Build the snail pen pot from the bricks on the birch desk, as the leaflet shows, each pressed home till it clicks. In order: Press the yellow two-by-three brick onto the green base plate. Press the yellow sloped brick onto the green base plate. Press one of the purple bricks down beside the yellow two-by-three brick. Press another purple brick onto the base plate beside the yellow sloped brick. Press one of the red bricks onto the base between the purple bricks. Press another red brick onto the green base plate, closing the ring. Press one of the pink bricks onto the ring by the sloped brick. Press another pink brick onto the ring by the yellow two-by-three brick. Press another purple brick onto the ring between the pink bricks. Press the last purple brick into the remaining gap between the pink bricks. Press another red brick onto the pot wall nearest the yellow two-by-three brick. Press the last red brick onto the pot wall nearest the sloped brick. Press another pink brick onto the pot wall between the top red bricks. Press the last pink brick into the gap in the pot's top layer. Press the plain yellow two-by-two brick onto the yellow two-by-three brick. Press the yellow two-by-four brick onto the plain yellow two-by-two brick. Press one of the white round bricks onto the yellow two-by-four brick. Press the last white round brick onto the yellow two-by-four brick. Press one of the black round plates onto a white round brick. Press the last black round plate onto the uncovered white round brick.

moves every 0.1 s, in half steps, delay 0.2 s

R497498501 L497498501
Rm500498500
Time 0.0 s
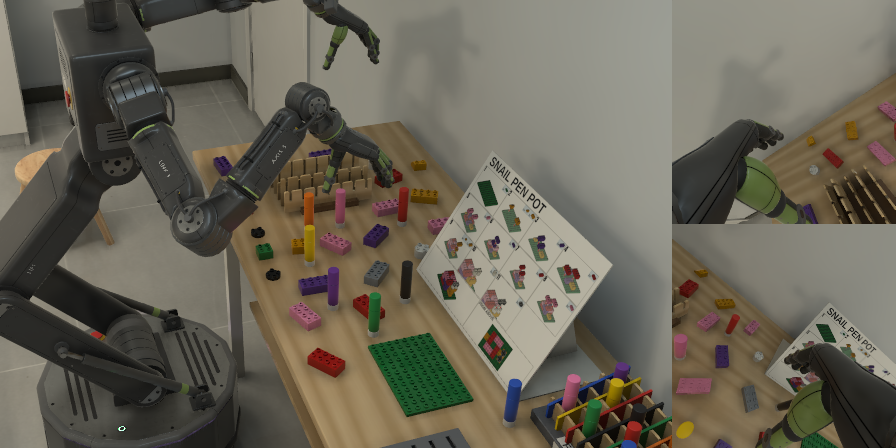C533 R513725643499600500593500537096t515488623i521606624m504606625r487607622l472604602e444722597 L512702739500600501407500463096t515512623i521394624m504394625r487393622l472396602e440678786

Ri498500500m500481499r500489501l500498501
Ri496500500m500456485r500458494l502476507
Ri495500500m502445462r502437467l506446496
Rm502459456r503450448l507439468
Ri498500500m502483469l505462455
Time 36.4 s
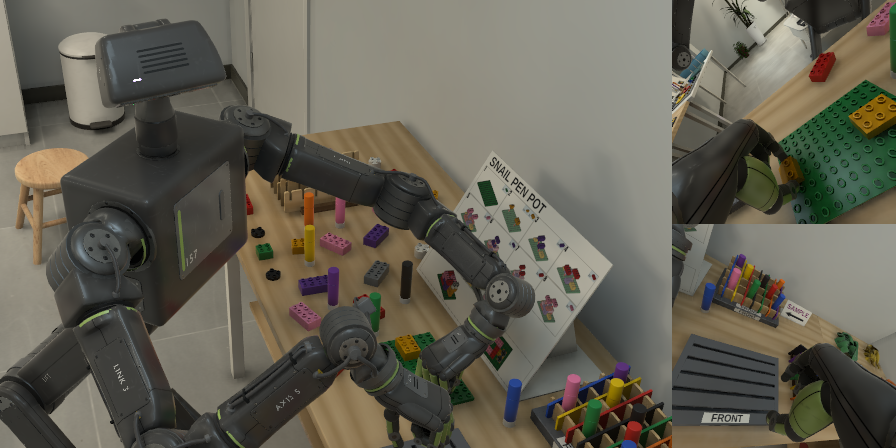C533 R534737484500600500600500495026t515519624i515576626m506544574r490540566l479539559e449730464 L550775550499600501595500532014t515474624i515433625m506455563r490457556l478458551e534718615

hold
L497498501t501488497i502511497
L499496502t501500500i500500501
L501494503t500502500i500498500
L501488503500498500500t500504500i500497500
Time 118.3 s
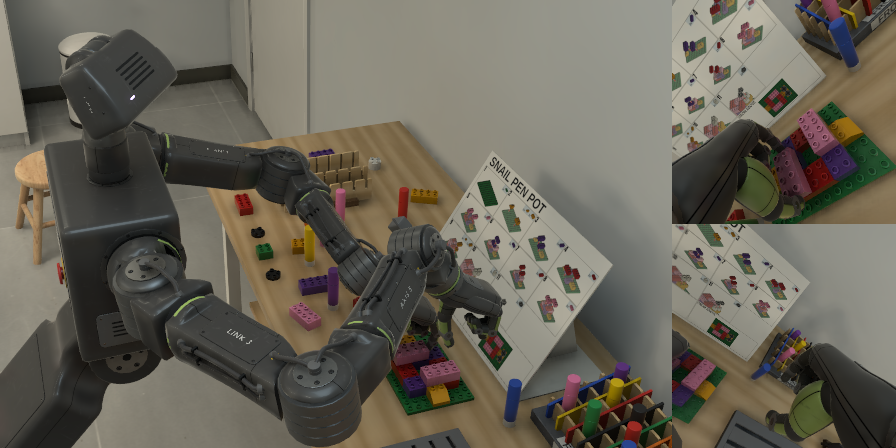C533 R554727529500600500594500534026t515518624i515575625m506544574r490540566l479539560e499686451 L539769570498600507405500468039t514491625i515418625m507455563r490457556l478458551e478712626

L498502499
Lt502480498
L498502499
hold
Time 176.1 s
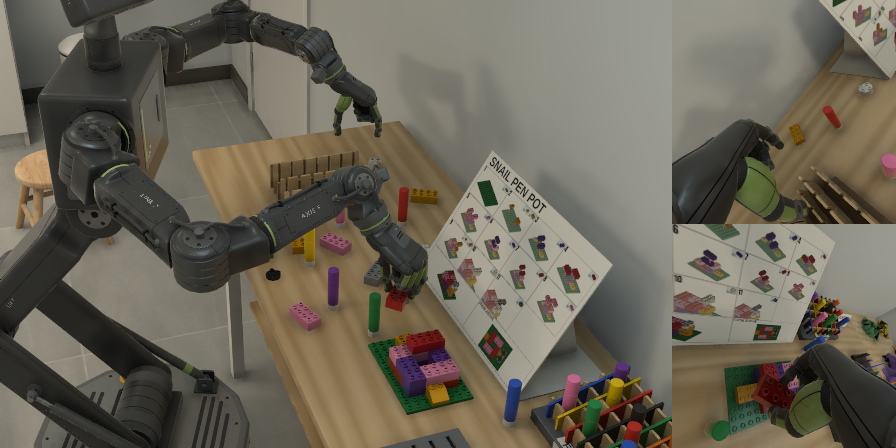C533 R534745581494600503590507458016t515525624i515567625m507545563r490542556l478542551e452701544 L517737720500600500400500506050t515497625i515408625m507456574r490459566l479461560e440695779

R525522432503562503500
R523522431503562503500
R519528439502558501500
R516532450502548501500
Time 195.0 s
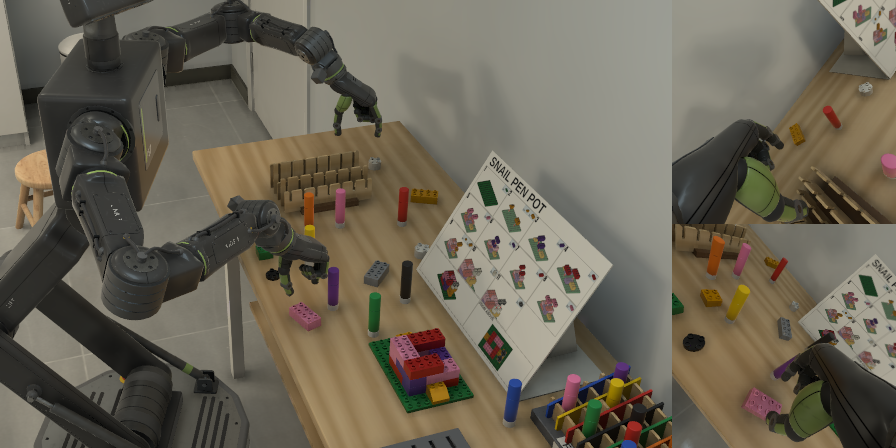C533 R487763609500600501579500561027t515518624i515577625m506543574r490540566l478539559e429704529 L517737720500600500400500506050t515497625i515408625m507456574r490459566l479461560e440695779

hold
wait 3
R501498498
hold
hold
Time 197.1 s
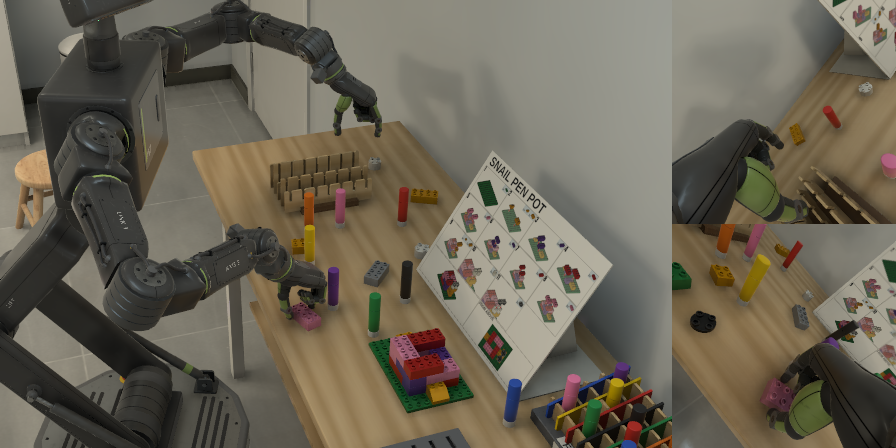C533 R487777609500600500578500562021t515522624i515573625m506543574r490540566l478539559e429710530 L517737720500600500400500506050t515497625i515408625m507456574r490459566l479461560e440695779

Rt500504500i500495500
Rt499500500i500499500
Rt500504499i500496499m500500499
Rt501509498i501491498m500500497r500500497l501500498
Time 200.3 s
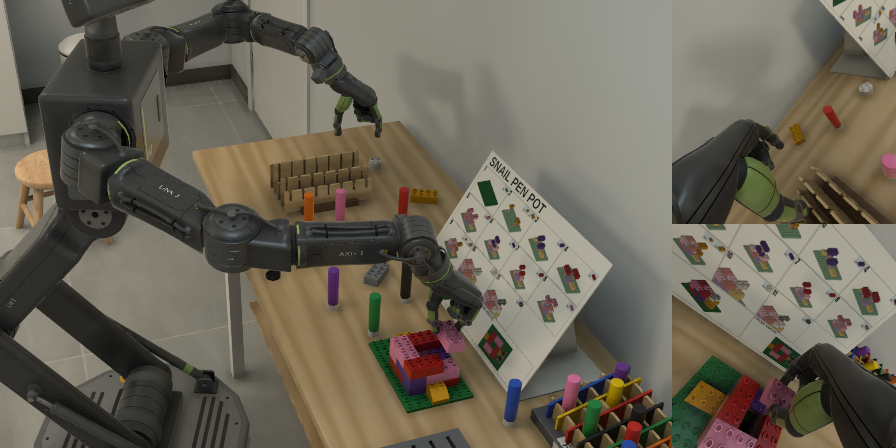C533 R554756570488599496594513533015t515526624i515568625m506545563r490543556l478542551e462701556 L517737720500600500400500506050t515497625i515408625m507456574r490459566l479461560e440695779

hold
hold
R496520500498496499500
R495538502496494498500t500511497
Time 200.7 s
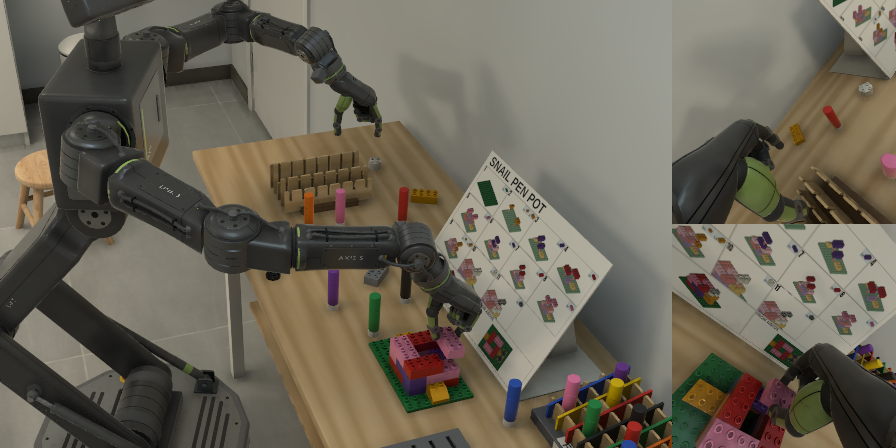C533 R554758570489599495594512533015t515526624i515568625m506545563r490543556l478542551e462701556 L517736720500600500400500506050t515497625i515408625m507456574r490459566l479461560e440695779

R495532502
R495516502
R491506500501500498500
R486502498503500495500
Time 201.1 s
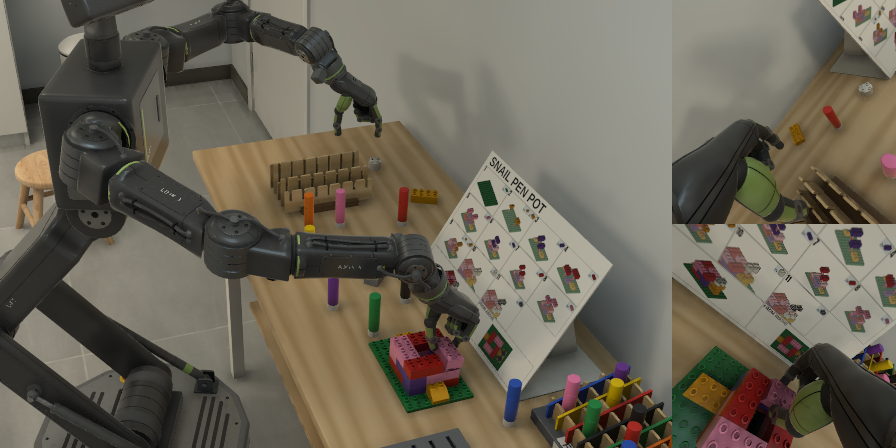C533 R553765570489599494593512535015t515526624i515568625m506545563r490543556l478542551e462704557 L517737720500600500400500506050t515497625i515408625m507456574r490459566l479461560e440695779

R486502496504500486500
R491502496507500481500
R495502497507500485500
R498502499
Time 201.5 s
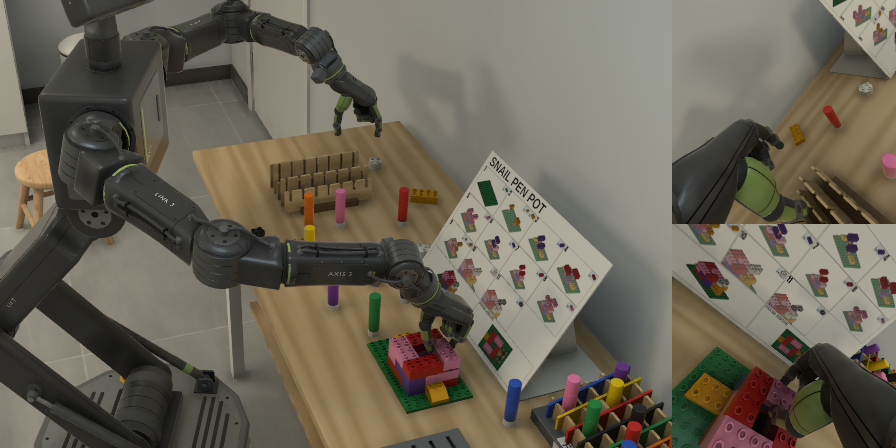C533 R552765570497600496593505535015t515526624i515568625m506545563r490543556l478542551e458706552 L517737720500600500400500506050t515497625i515408625m507456574r490459566l479461560e440695779

hold
hold
hold
hold
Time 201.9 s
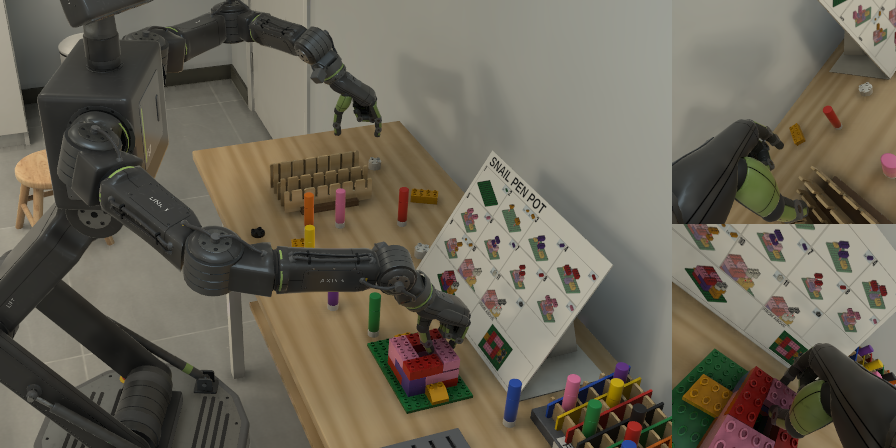C533 R552765570501600498594500535015t515526624i515567625m506545563r490543556l478542551e455707549 L517736720500600500400500506050t515497625i515408625m507456574r490459566l479461560e440695779

R498500499t500506499i501494499
R498498499t500499500i500499500
R498494499t500498500i500502500
R498488499t500496500i500504500
R502472501t500494500i500506500m500499503r500499502l500499501
R509460500i500506500m500499506r500496504l501497503
R529472498502500501500r500499505l500499504
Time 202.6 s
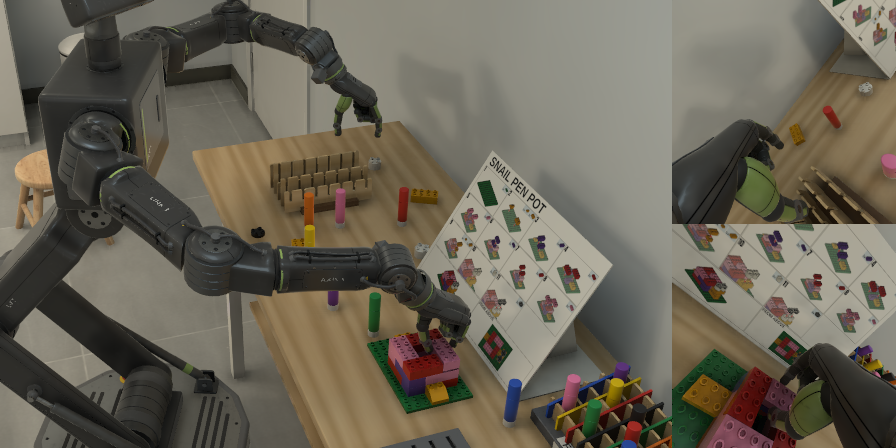C533 R552764570501600498594500535020t515523624i515571625m506545563r490543556l478542551e455707549 L517737720500600500400500506050t515497625i515408625m507456574r490459566l479461560e440695779

R550490497i500501500m500500506r500499503l501499503
R539504500502500501500m500500505r500501504l501499505
R513512501m500499505
R497522497r500501503l500500504
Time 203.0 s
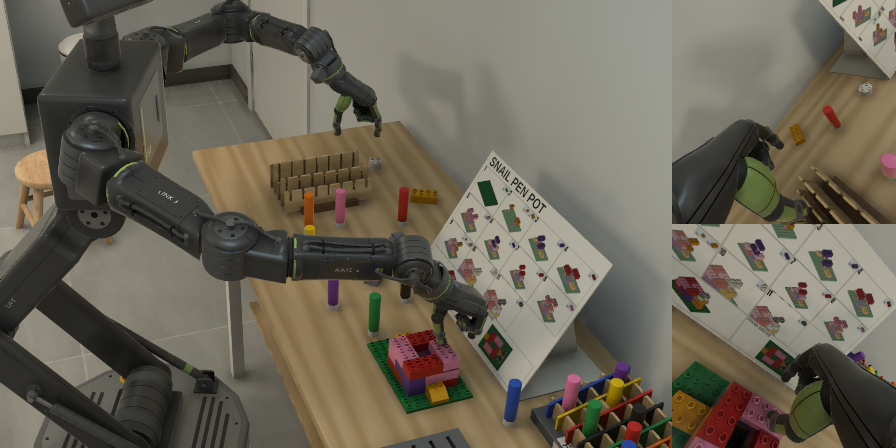C533 R560760570500600500594500535026t515518624i515575625m506544570r490541561l478540555e461705556 L517736720500600500400500506050t515497625i515408625m507456574r490459566l479461560e440695779

R494530495r500500502l500500502
R495532497
R496540498r500499501
R499538497t501499501r500499501
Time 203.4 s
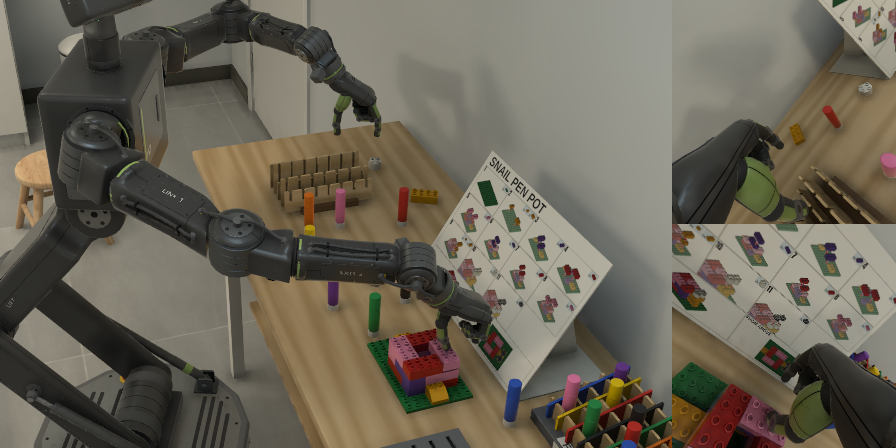C533 R560762570501600500594499535025t515519624i515575625m506543574r490542564l479539559e464706560 L516736720500600500400500506050t515497625i515408625m507456574r490459566l479461560e440695779

hold
R495522496t502501502
R495500497t502501502
R496486498t503500502
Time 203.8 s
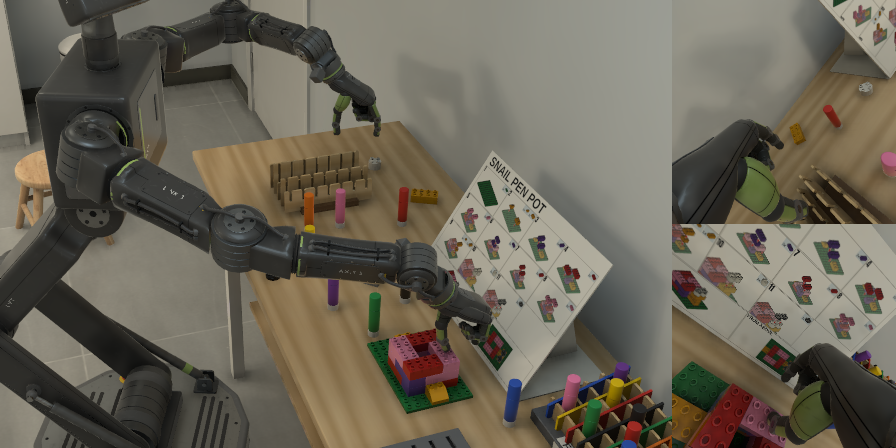C533 R560763570500600499594500535026t514518623i515575625m506543574r490541566l479539559e465706563 L516736720500600500400500506050t515497625i515408625m507456574r490459566l479461560e440695778

R498476499
R496474500
Rt499500499
hold
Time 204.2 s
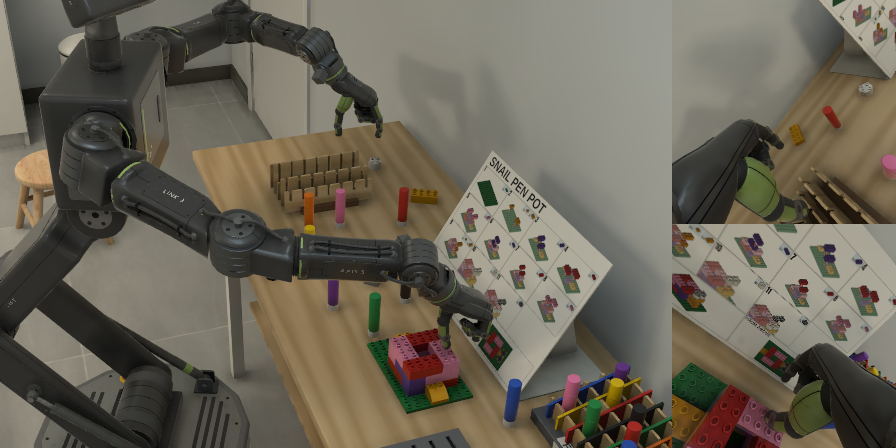C533 R561760570500600499594500535026t516518626i515575625m506543574r490541566l479539559e464705560 L517737720500600500400500506050t515497625i515408625m507456574r490459566l479461560e440695779

hold
hold
hold
hold
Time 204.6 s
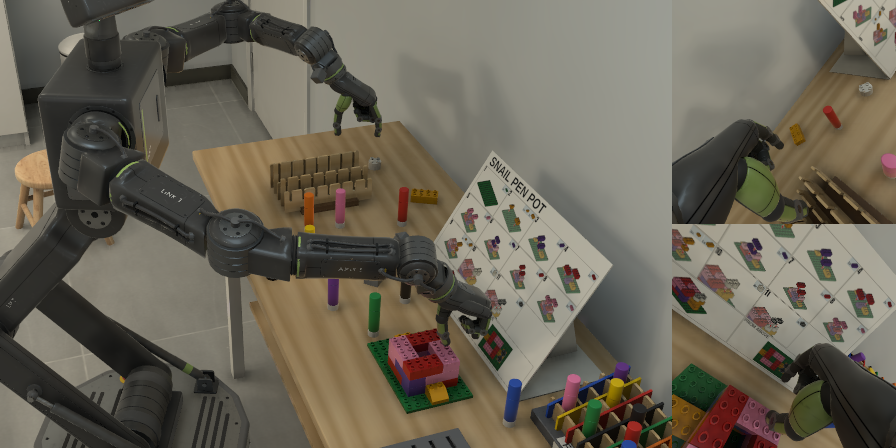C533 R560760570500600500594500535026t515518625i515575625m506543574r490541566l479539559e463705559 L517736720500600500400500506050t515497625i515408625m507456574r490459566l479461560e440695779

R496498500
Re502494501
R497498501
hold
hold
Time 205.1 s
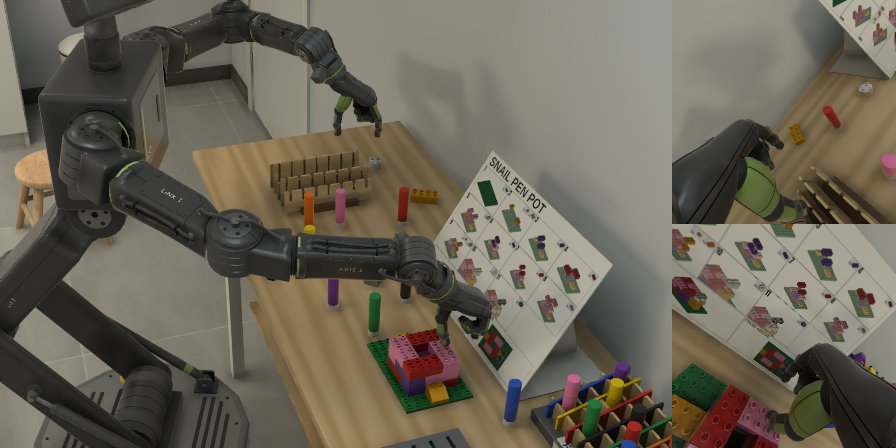C533 R560760570500600500594500535026t515518625i515575625m506543574r490541566l479539559e463705558 L517736720500600500400500506050t515497625i515408625m507456574r490459566l479461560e440695779

R491470509500492500500t500494500i500506500
R482446520500482500500
R462454544500462500500
R443476571500440500500
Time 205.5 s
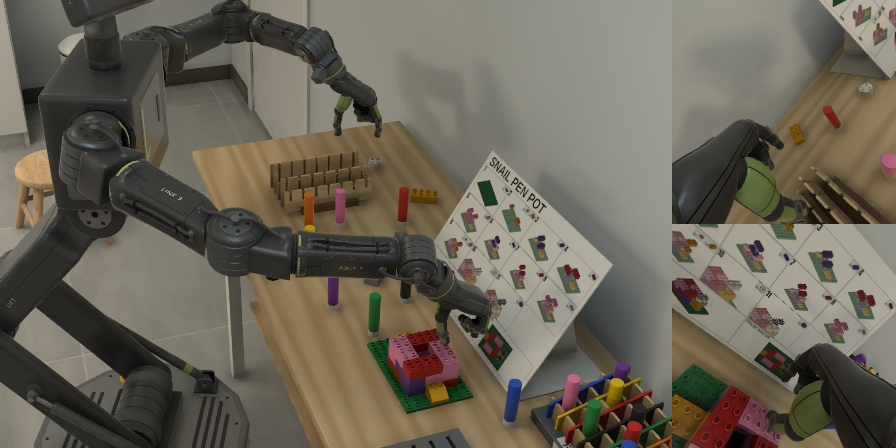C533 R560758571500600500593500538027t515517625i515576625m506543574r490541566l479539559e463703558 L517737720500600500400500506050t515497625i515408625m507456574r490459566l479461560e440695779

R436486581500432500500
R436488583501430503500e500502500
R435488584501428503500
R435488584502428501500
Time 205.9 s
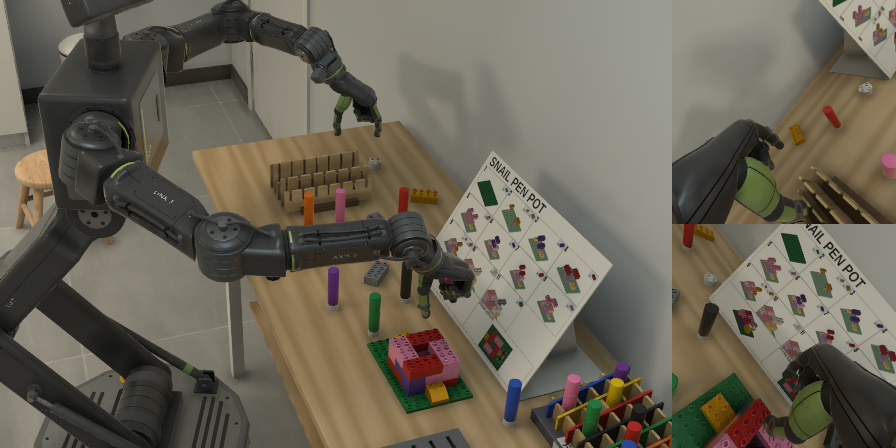C533 R549751584501600499572500570034t515513624i515581625m506543574r490541566l479539559e459703553 L517736720500600500400500506050t515497625i515408625m507456574r490459566l479461560e440695779

R434488586502428501500
R435490584499428502500
R435490584499428502500
R435488584501428503500e528496544
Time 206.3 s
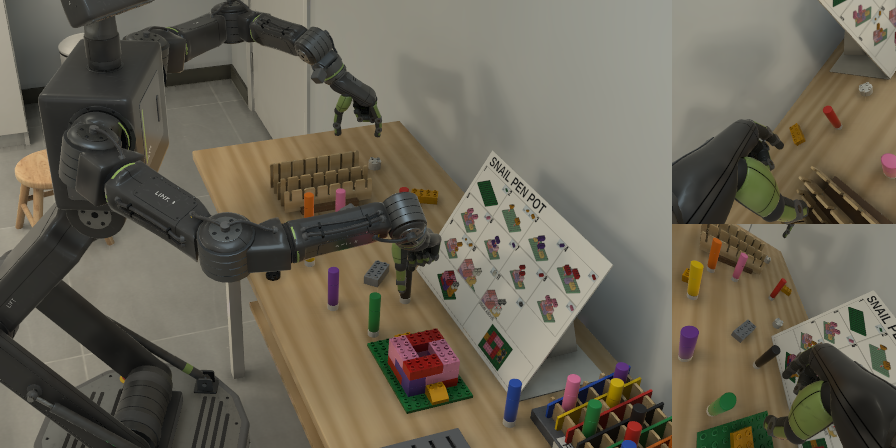C533 R535748602501600500526500597034t515513624i515581625m506543574r490541566l479539559e460704555 L517737720500600500400500506050t515497625i515408625m507456574r490459566l479461560e440695779

R435488584501428503500e527494547
R432488585500428500500e530498554
R434488582500430500500e529498557
R434488582499430502500e531494567
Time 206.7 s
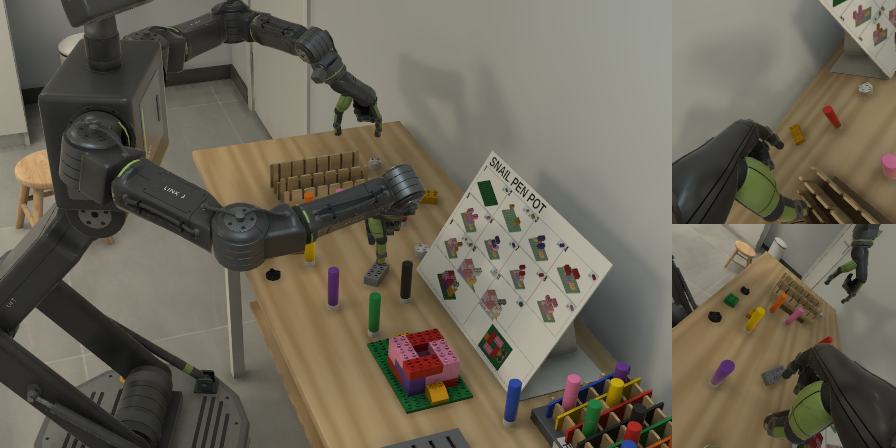C533 R521746620500600500471500596034t515513624i515581625m506543574r490541566l479539559e466704563 L517736720500600500400500506050t515497625i515408625m507456574r490459566l479461560e440695779

R436488583499430502500e529494575
R436488583499430502500e525494580
R434490582502430501500e524486582
R435500580502430501500e519470579
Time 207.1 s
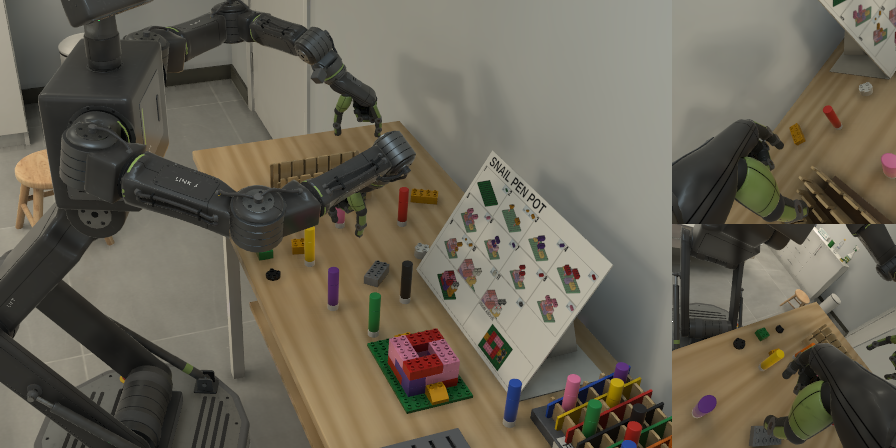C533 R507744638501600500426501567034t515513624i515581625m506543574r490541566l479539559e471703576 L517737720500600500400500506050t515497625i515408625m507456574r490459566l479461560e440695779

R439530575500434500500e515478586
R441560570498438499500
R452576557500450500500
R462578544500460500500
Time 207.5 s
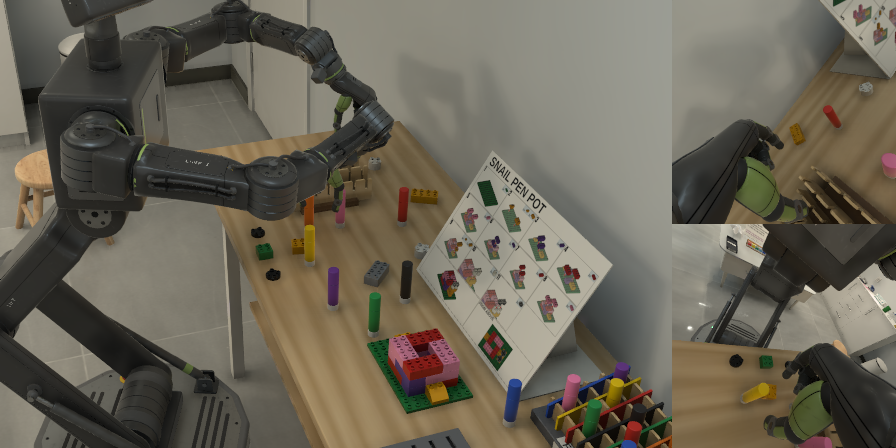C533 R493746656500600500402500520034t515513624i515581625m506543574r490541566l479539559e476699594 L517737720500600500400500506050t515497625i515408625m507456574r490459566l479461560e440695779

R475568526500474500500
R486548511500488500500
R495526502
R498506499
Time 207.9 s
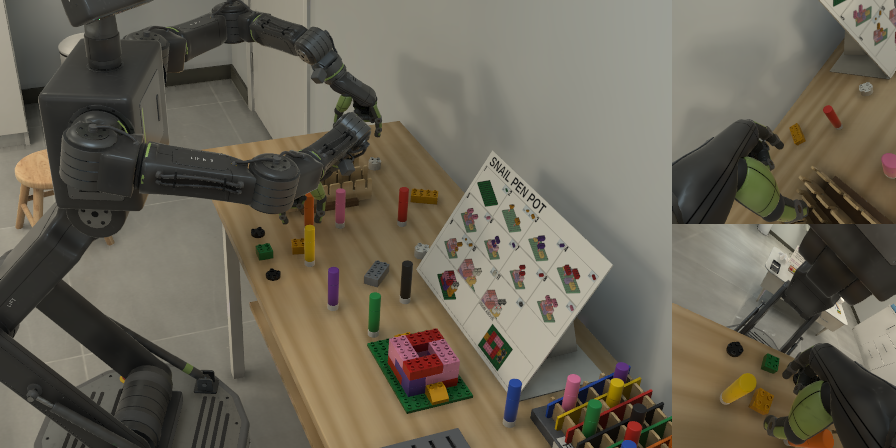C533 R485762666500600499401500489034t515513624i515581625m506543574r490541566l479539559e474707608 L517737720500600500400500506050t515497625i515408625m507456574r490459566l479461560e440695778

hold
hold
hold
hold
R499498497
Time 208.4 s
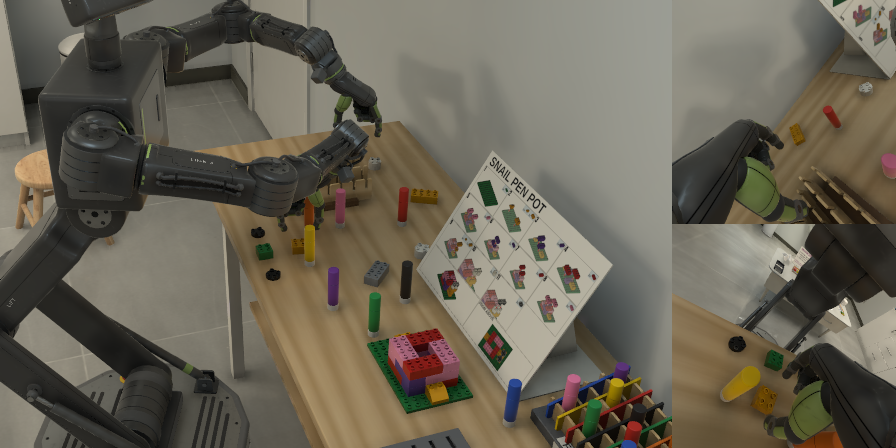C533 R484766667500600500401500488034t515513624i515581625m506543574r490541566l479539559e474708609 L517737720500600500400500506050t515497625i515408625m507456574r490459566l479461560e440695778

R500498496
hold
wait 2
R493524501503498499500t500507500i500495500e499504506
R490548502e494518508
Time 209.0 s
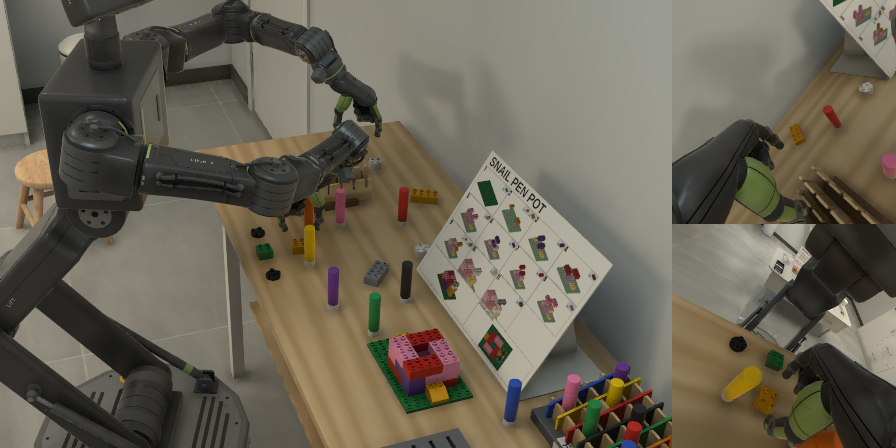C533 R484766666500600500401500488034t515513624i515581625m506543574r490541566l479539559e474708609 L517737720500600500400500506050t515497625i515408625m507456574r490459566l479461560e440695778

R492550498i500495500
R496536498t500504500i500495500
R498518499t500504500i500495500
Rt500504500i500495500
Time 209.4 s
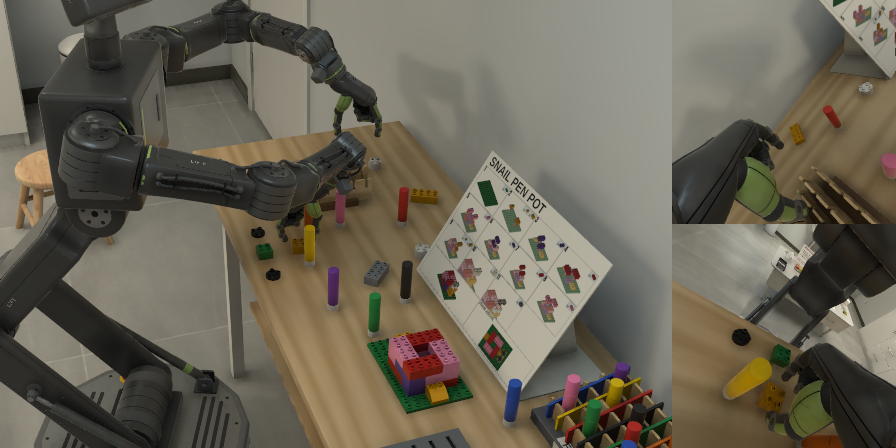C533 R483774667500600501401500487026t515519625i515577625m506543574r490541566l479539559e473712610 L517737720500600500400500506050t515497625i515408625m507456574r490459566l479461560e440695779

Rt500504500i500495500
Rt500505500i500495500
Rt500505500i500495500
Rt500502500i500497500
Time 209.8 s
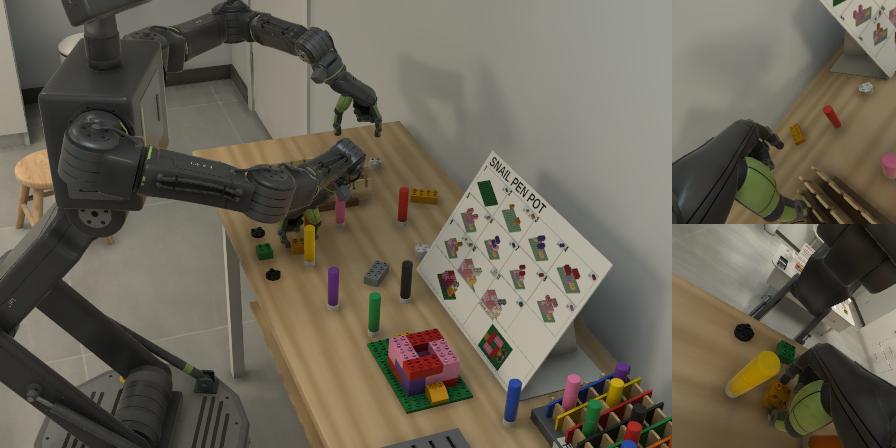C533 R483776667500600501401500487019t515523625i515571625m506543574r490541566l479539559e472713611 L517737720500600500400500506050t515497625i515408625m507456574r490459566l479461560e440695779

Rt500508498i501491498m500500499l500500499
Rt501517495i502482495m500500497r500500497l501500498
Rt502524492i504476491l501500497
Rm500500497r500500497
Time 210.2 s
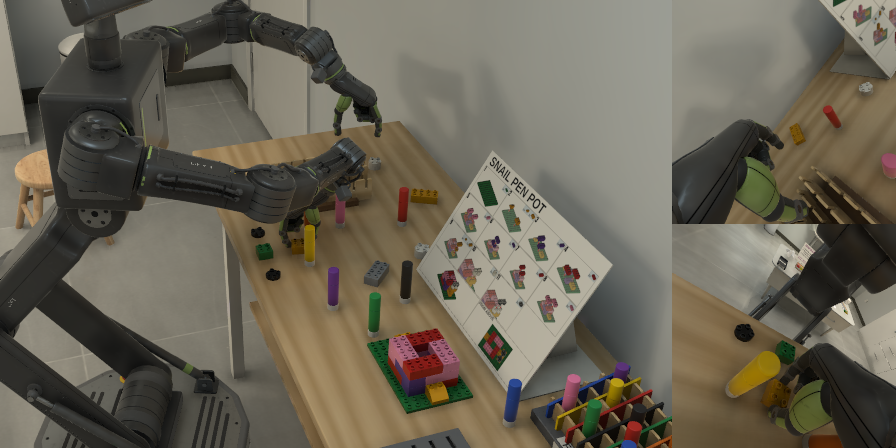C533 R483776667500600501401500487015t515526625i515568626m506543573r490540566l479539559e472713611 L517737720500600500400500506050t515497625i515408625m507456574r490459566l479461560e440695778

R498492499t502524492i504475491m500500497r500500497l501500497
R498468499i503476492m500500497
R499436497t502525492m500500497r500500497l500501498
R502404490500508500500m500500497r500500497l500500498e515452476
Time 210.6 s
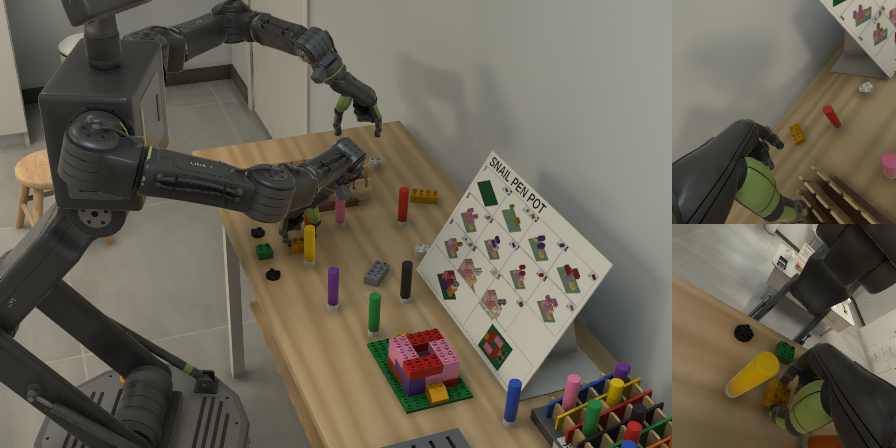C533 R483775667500600501401500487013t515526624i515567625m506543569r490540561l479539555e472713611 L517737720500600500400500506050t515497625i515408625m507456574r490459566l479461560e440695778

R508384484500516500500e518424466
R514374475501524498500m500500497r500501498l500501498e515422458
R519380469501532498500e507434451
R528416453500548500500e502460437
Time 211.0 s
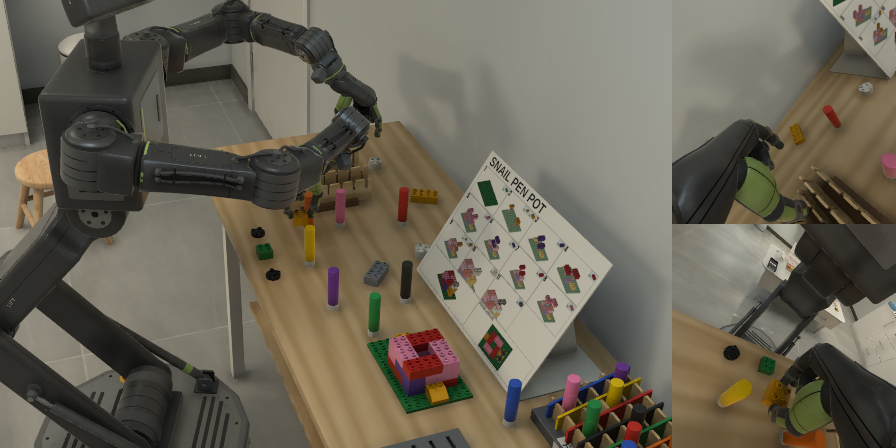C533 R485753665501600500400501495013t515527624i515567625m507543566r490540558l479539553e475702605 L517736720500600500400500506050t515497625i515408625m507456574r490459566l479461560e440695778

R538454441500560500500m500501499r499501499l500501499e496482423
R542480433501568498500e487494408
R542496431501570498500
R542504431498568499500m500501499r500501499l500501499
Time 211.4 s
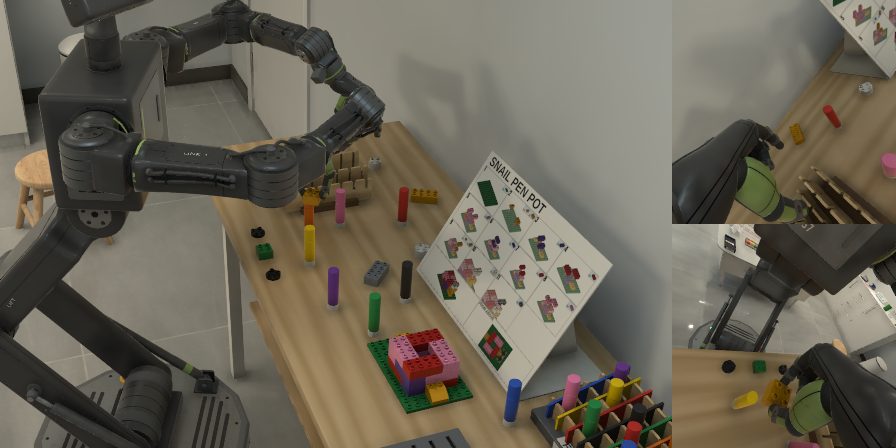C533 R492738654503600500406503533014t515527624i515567625m507544564r490542557l479541552e476692590 L517737720500600500400500506050t515497625i515408625m507456574r490459566l479461560e440695778

R543504436499566497500
R543504434499568497500
R543504434498568499500
R543502434498568499500
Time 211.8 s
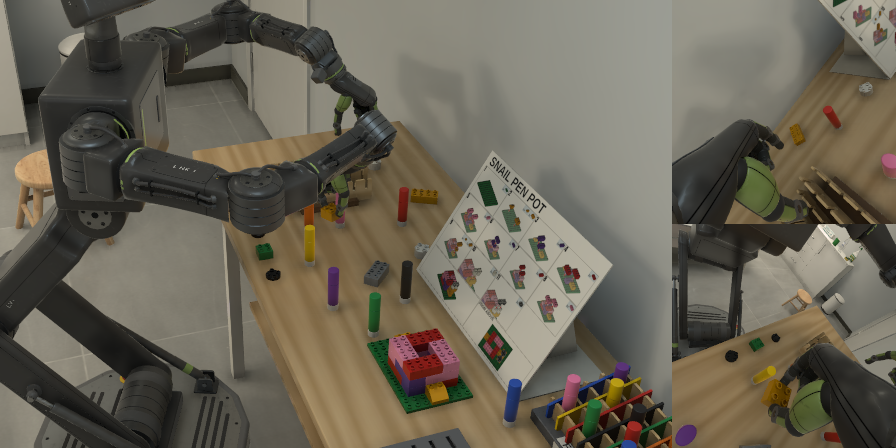C533 R502739640503600497435504576014t515527624i515567625m507545563r490542556l478542551e471693572 L517736720500600500400500506050t515497625i515408625m507456574r490459566l479461560e440695779

R542502433499568497500
R542504431496568498500
R543504434496568498500e471492458
R543504434498568499500e470486460
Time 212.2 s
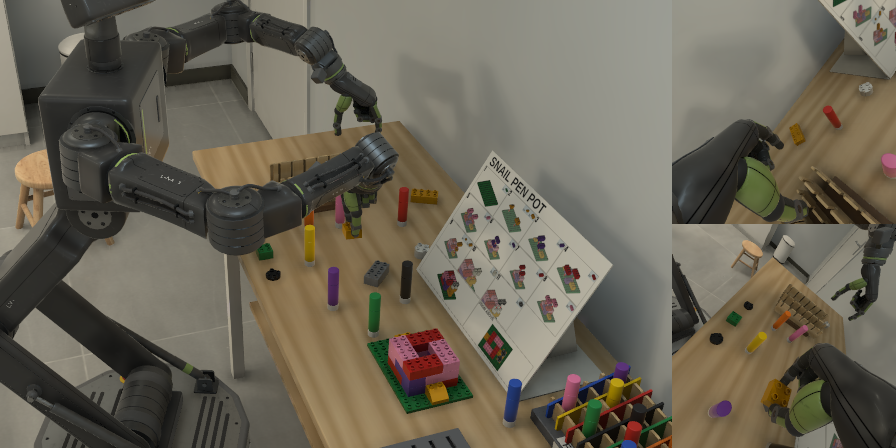C533 R512740625501600494482506598014t515527624i515567625m507545563r490543556l478542551e464693558 L517737720500600500400500506050t515497625i515408625m507456574r490459566l479461560e440695779

R543504434498568499500
R542504433497568501500
R543500436497568501500
R543504434497568501500
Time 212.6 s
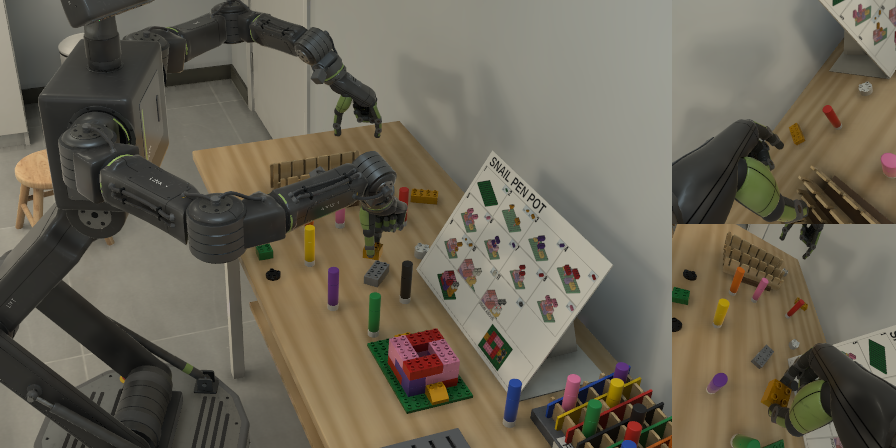C533 R522741611497600492533509594014t515527624i515567625m507545563r490543556l478542551e457691549 L517737720500600500400500506050t515497625i515408625m507456574r490459566l479461560e440695779

R543508434498568499500e488488488
R543528436498566499500e496496494
R538554441499562502500e505510504
R531576452499550502500e506520507
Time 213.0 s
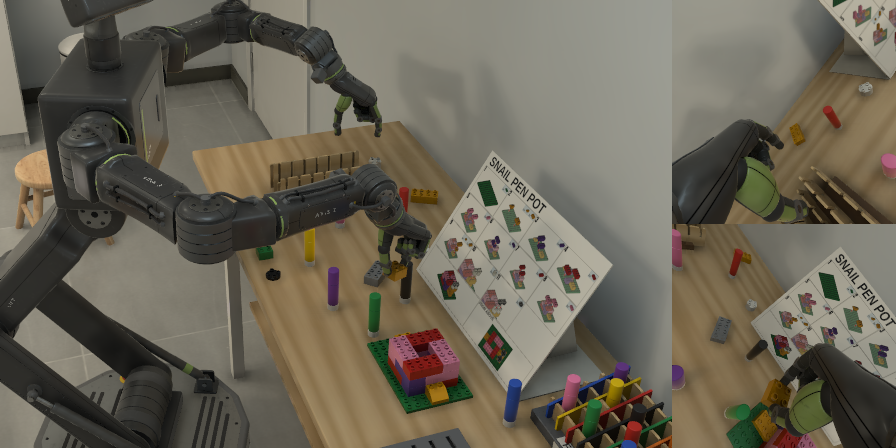C533 R532744597492599493576510564014t515527624i515567625m507545563r490543556l478542551e454689545 L517736720500600500400500506050t515497625i515408625m507456574r490459566l479461560e440695779

R521582468498534499500
R510570483498518499500
R501550494500508500500
R496528498
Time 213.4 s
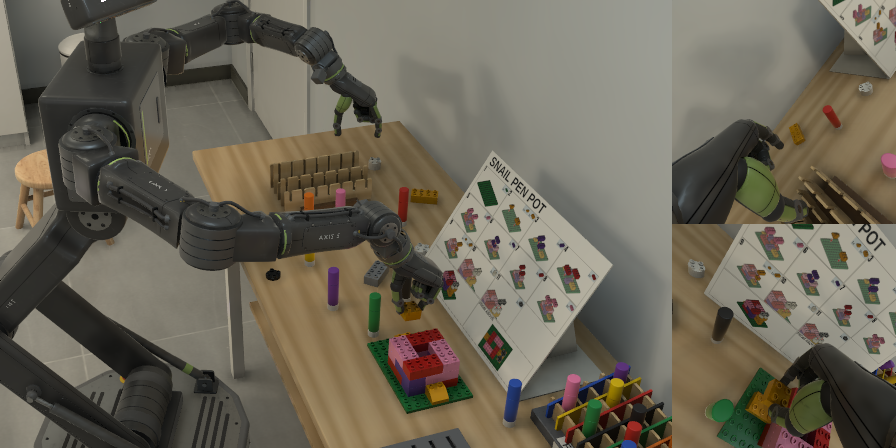C533 R539760588489599496592512536014t515527624i515567625m507545563r490543556l478542551e455693546 L517737720500600500400500506050t515497625i515408625m507456574r490459566l479461560e440695779

hold
hold
hold
hold
R497512497499500502500
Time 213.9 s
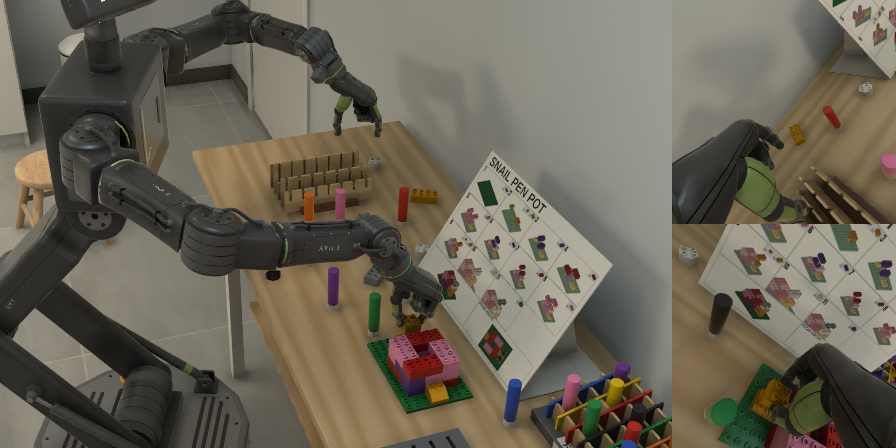C533 R539765588489599496593512534014t515527624i515567625m507545563r490543556l478542551e456696547 L517736720500600500400500506050t515497625i515408625m507456574r490459566l479461560e440695779

R494524495
R493522497499498502500
R495512497
R492504498501500498500
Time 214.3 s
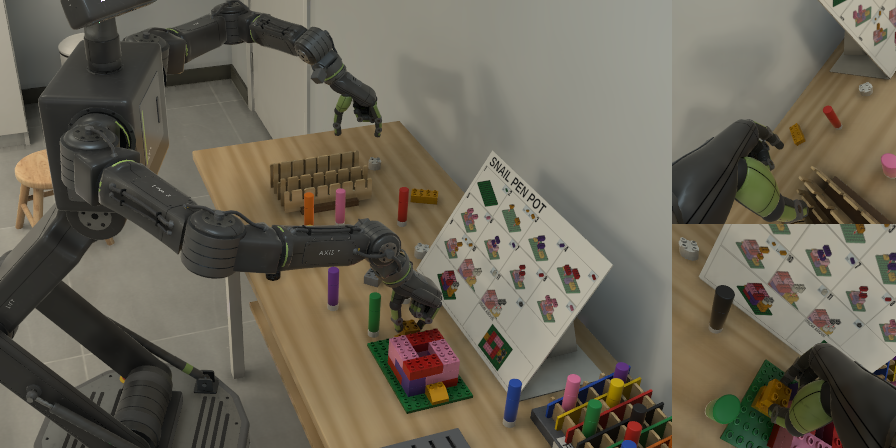C533 R538769587488599496593513534014t515527624i515567625m507545563r490543556l478542551e456698547 L517737720500600500400500506050t515497625i515408625m507456574r490459566l479461560e440695779

R486502496502500496500
R487504494504500486500
R489504495507500479500
R493502497507500485500
